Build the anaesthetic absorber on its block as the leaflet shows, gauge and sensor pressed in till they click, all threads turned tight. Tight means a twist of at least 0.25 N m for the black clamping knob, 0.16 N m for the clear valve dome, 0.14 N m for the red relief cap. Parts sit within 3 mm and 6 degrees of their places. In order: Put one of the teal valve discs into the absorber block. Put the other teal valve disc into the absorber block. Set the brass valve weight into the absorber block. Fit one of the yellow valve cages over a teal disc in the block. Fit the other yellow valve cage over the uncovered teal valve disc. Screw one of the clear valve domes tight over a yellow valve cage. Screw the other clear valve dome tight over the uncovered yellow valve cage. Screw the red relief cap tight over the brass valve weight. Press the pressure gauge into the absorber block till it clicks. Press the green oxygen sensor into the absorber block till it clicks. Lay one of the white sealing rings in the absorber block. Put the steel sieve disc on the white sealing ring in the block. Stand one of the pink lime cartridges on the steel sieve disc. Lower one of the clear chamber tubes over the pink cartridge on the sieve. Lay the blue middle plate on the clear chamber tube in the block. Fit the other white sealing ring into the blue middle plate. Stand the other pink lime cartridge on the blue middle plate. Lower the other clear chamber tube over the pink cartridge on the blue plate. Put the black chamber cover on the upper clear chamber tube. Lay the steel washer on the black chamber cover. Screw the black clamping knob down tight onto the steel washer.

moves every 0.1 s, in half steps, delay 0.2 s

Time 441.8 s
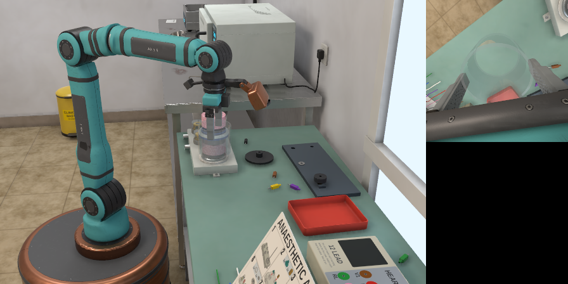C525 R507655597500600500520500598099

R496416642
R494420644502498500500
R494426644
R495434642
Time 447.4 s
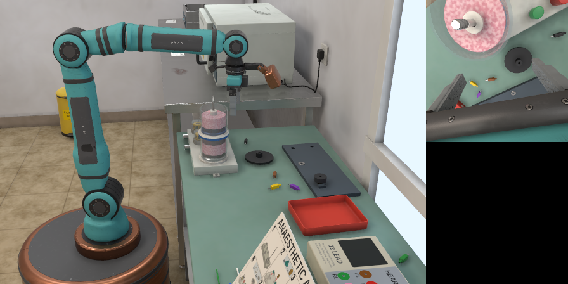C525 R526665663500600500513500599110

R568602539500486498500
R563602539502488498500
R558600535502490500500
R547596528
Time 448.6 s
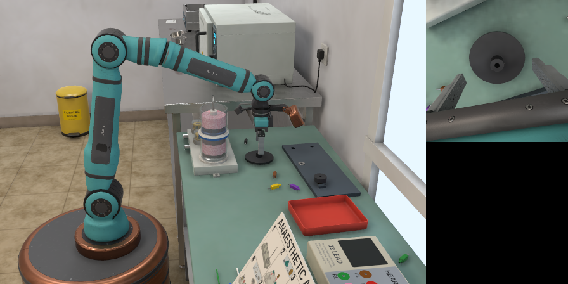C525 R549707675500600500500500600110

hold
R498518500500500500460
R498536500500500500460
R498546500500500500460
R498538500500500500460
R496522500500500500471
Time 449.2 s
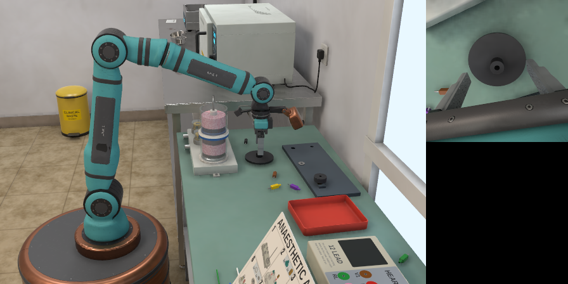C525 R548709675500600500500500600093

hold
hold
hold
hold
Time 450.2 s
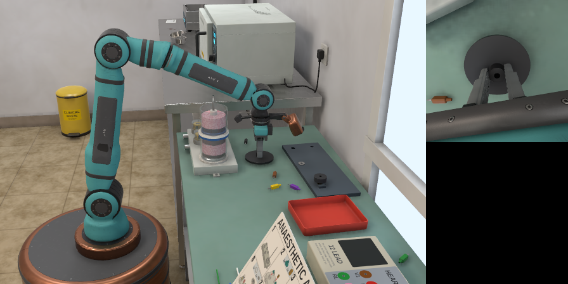C525 R548715675500600500500500600025

R498498498500500500494
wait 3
R498476500
R496450500
R492416496
R486392492
R482374490
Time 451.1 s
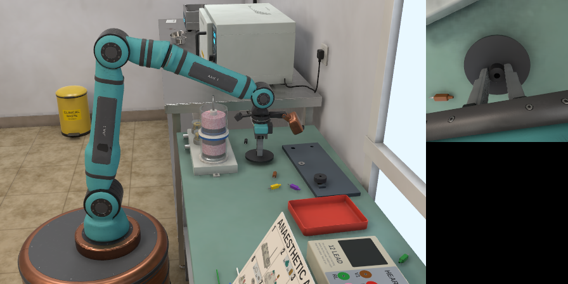C525 R548714675499600500500500600025

R476370488
R472368486
R470368482
R468370482
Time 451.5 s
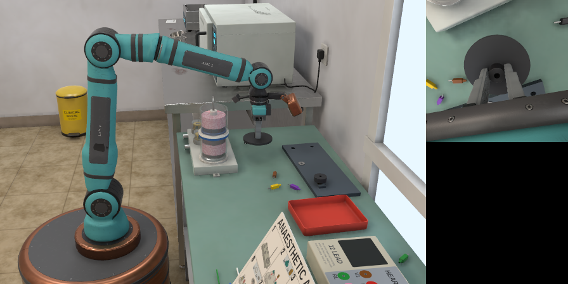C525 R546692674500600500500500600025

R464372482
R456374480500502500500
R448376480
R436384478
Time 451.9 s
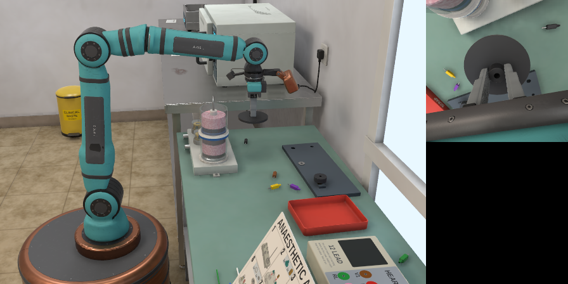C525 R540669671500600500500500600025

R426392477
R412404473
R402416473
R400438475
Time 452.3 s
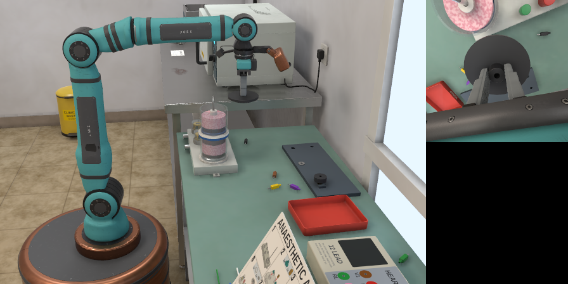C525 R530649667500600500501500600025

R404462479
R422498483
R440526489
R466538494
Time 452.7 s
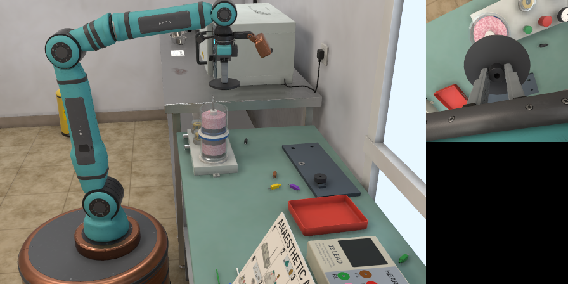C525 R513637663500600500501500600025

R482538498
R494522498
hold
R498500500
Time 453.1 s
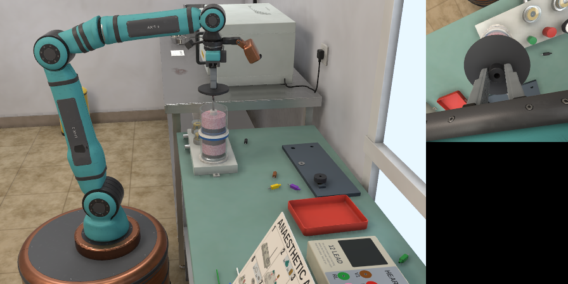C525 R505642661500600500501500600025

hold
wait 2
R498500500
R496506500
R496508500
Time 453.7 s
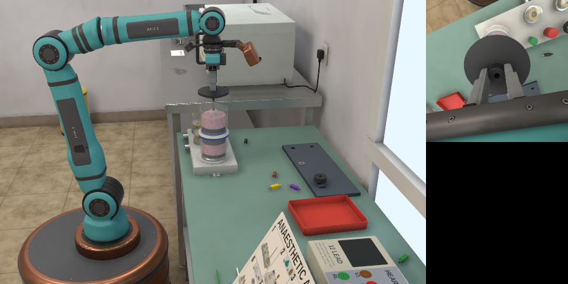C525 R505644661500600500501500600025

R498510500
R498508500
R498508500
R498504500
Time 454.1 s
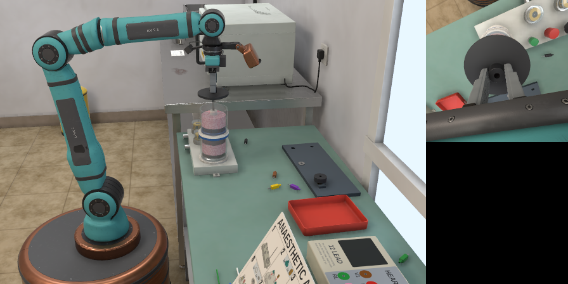C525 R505646661500600500501500600025

R498502500
hold
hold
hold
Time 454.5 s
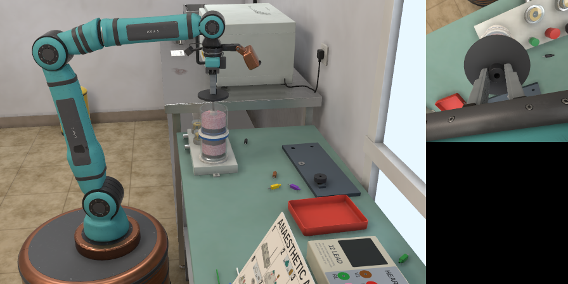C525 R505647661500600500501500600025

R498514500
R498530500
R498542500
R498542500
R498536500
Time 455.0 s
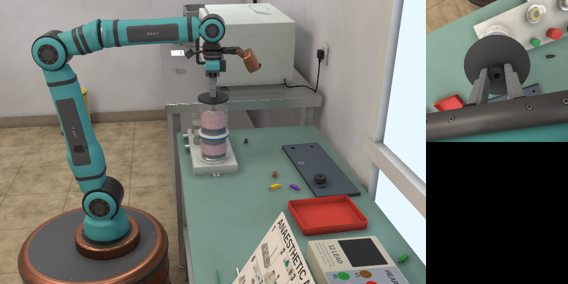C525 R505650661500600500501500600025

R498528500
R498518500
R498510500
hold
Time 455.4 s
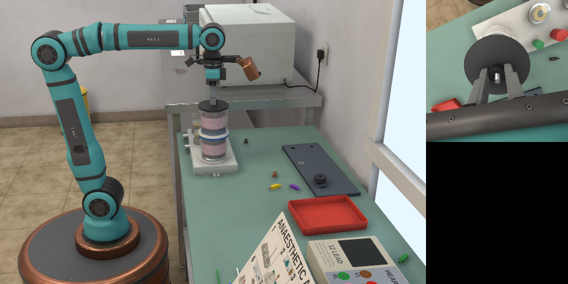C525 R505658661500600500501500600025

hold
hold
R498500500500500500513
hold
hold
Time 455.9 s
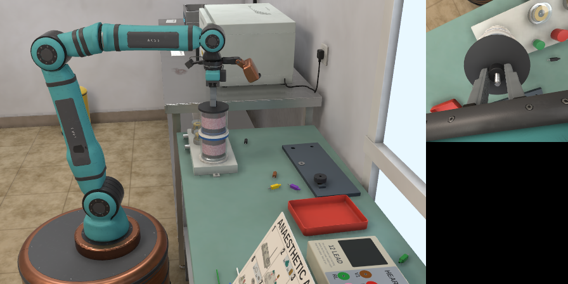C525 R505658661500600500501500600025

hold
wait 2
R498486500
R498466500
R506448500
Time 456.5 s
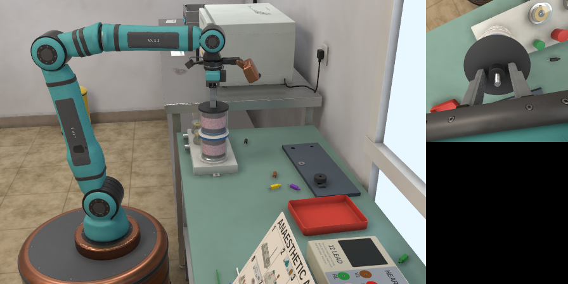C525 R505659661500600500501500600038

R520440500
R546456499500502500500
R574484499500504500500
R598514498500510500500
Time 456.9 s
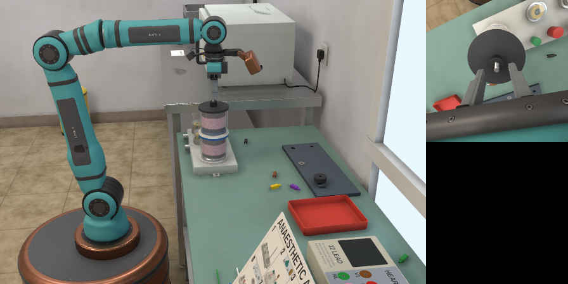C525 R506651661500600500501500600038

R610540499500514500500
R612556498500520500500
R610566497500524498500
R608574496500526498500
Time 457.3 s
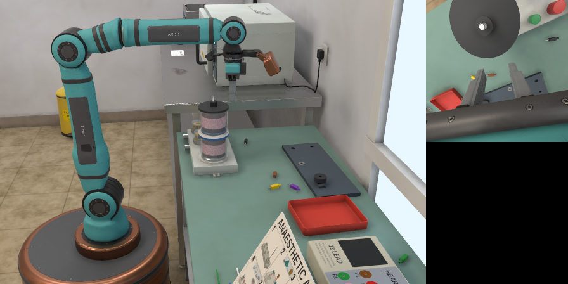C525 R525653661499600500508500600038

R604578496500526498500
R603580496500524498500
R602580496500524498500
R600580497500526500500
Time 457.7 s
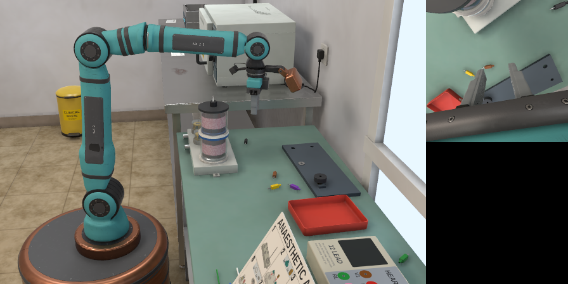C525 R544667660500600500523500597038

R601582497500526500500
R601582497500526500500
R600582497499524498500
R597582497499522498500
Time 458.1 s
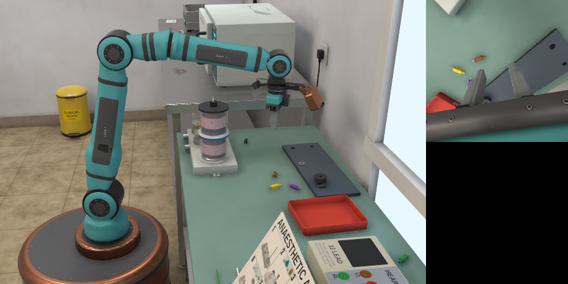C525 R563682659499600500538500592038

R589584496501518497500
R573584497502512499500
R555580499
R534568499499502498500
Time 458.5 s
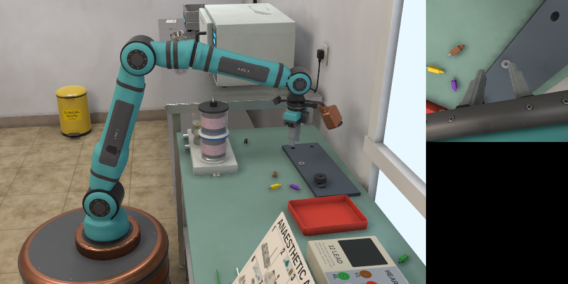C525 R580697659500600500550500587038

R518554499
R506534499
R500516500
hold
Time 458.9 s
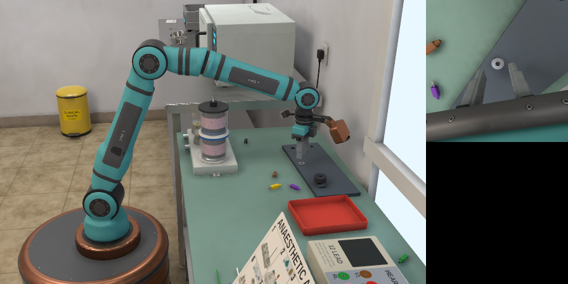C525 R586709659500600500552500586038

hold
hold
R498512501
R498524501
R498530501
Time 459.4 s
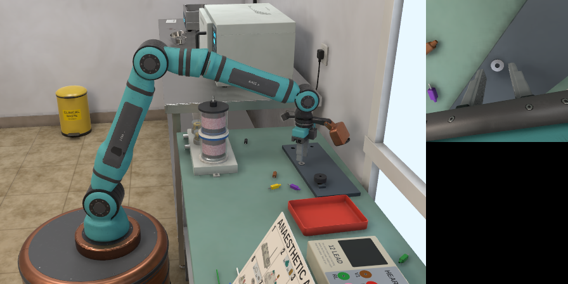C525 R586711659500600500552500586038

R498526501
R500514500
hold
hold
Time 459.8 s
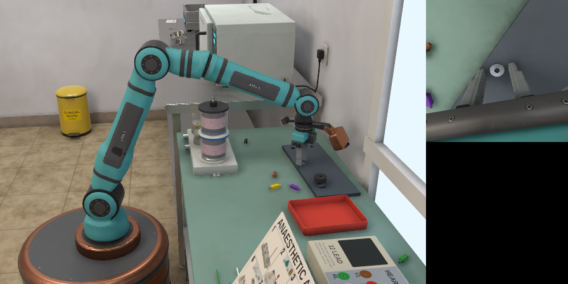C525 R586715659500600500552500586038

R497498499
hold
R497498499500500500483
hold
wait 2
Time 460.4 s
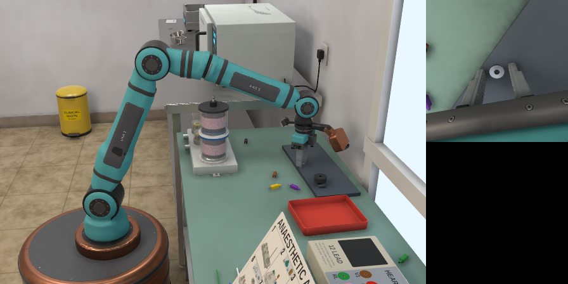C525 R587716659500600500552500586030

hold
hold
R497498499500500500496
hold
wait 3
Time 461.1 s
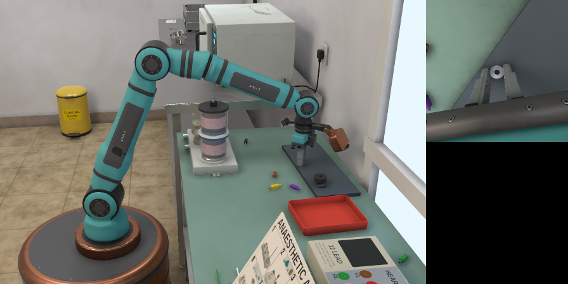C525 R586716659500600500552500586021

hold
R497474499
R491450501
R475418501
R452402501
R428396501
